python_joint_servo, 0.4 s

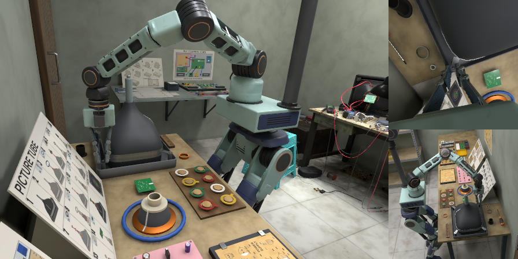R joints -27 66 -50 87 58 56 58, 588 -46 73, 0 0 -100, -99 15 0, 15. Torso joints 360. Base. Camera 674 794 480, -44 -83 -34, -89 45 6
arm.servo_j([-0.465, 1.151, -0.876, 1.512, 1.011, 0.981, 1.005])
arm.gripper.move(0.015)
torso.move(0.360)
base.move(0.000, 0.000, 0.000)

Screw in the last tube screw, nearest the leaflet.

arm.servo_j([-0.386, 1.077, -0.728, 1.511, 0.851, 0.894, 0.195])
